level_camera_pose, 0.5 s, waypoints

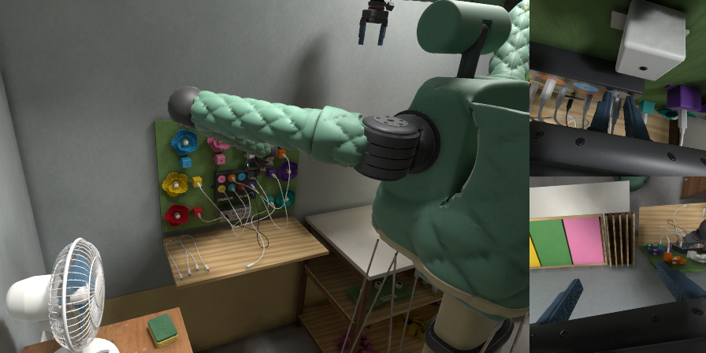R 446 24 1578, 0 100 0, -83 0 -56, 110. L -21 615 1492, -26 77 58, 91 0 42, 20. Base. Camera 906, 2 38 92, 100 -5 0
R612506644500600500417500444110 L495654623474577558591500542020 B500500500

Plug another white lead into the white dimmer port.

L499656615476582552591500541020
